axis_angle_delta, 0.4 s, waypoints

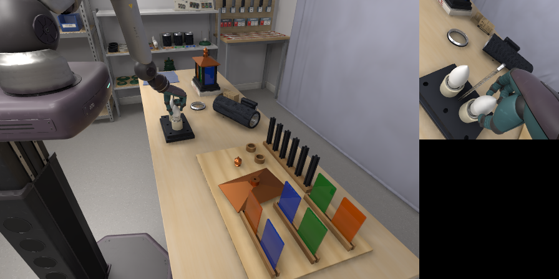R 296 409 123, 1 3 -100, 81 58 3, 21, tips 14 22 125, 16 72 125, 7 45 70, -10 42 61, -22 41 56. Base. Camera 367 -487 578, 7 82 -56, 100 -8 1

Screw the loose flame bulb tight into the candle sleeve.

position: 0.0 0.0 0.0; gripper: 0.7; thumb: -1.7 1.0 -0.1; index: 1.8 -0.9 -0.1; middle: 0.0 0.0 -0.1; ring: 0.0 0.0 0.0; little: 0.1 0.0 -0.1
base: -0.1 0.0 0.0
